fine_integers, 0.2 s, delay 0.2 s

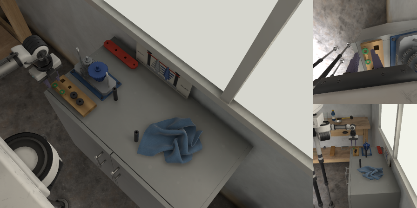R 487 357 63, 0 1 -100, 100 2 0, 34. Base. Camera 292 -294 1081, 37 25 -90, 67 -73 7
48671,35668,6336,-21989,-22365,-69,3447,0,0,0

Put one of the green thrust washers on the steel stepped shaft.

48838,35550,4432,-21989,-22362,-71,3447,0,4,0
